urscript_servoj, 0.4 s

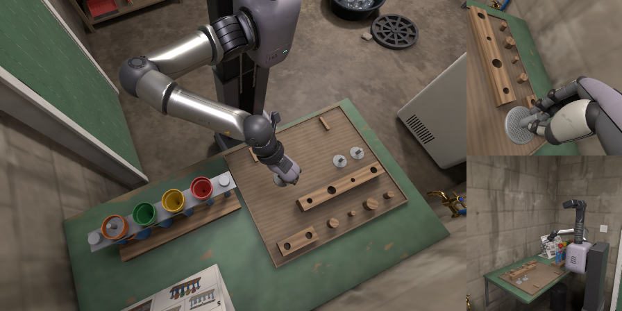R joints 150 71 34 120 -88 -48 22, 470 -203 225, 0 0 -100, 92 40 0, 3, tips 12 30 104, 20 46 106, 4 46 105, -8 36 47. Torso joints 812. Base. Camera 574 -400 869, -33 15 -93, 49 87 -3
servoj([2.6126, 1.2380, 0.5962, 2.1022, -1.5286, -0.8465, 0.3787])
rq_move(245)
set_thumb([0.012, 0.030, 0.104])
set_index([0.020, 0.046, 0.106])
set_middle([0.004, 0.046, 0.105])
set_ring([-0.008, 0.036, 0.047])
set_torso([0.812])
set_base([0.000, 0.000, 0.0000])

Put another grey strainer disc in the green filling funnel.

servoj([2.7101, 1.5368, 0.8038, 2.0719, -1.6578, -1.3087, 0.4850])
rq_move(255)
set_thumb([0.014, 0.041, 0.101])
set_index([0.018, 0.038, 0.103])
set_middle([0.004, 0.041, 0.103])
